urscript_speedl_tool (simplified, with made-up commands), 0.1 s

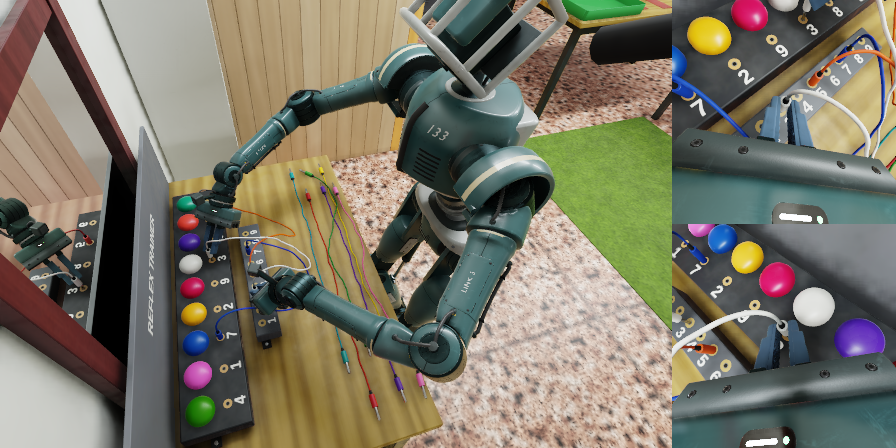R -326 848 625, -25 70 -67, -93 1 36, 12. L -180 847 494, -57 71 41, 58 0 81, 11. Base. Camera 930, 2 76 65, 100 -2 0

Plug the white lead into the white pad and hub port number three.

right: speedl(in_tool([-0.004, 0.000, 0.005, 0.00, 0.00, 0.00]), a=5)
right: rq_move(255)
left: speedl(in_tool([-0.015, -0.002, 0.010, 0.00, 0.00, 0.00]), a=5)
left: rq_move(255)
set_base([0.000, 0.000, 0.00])
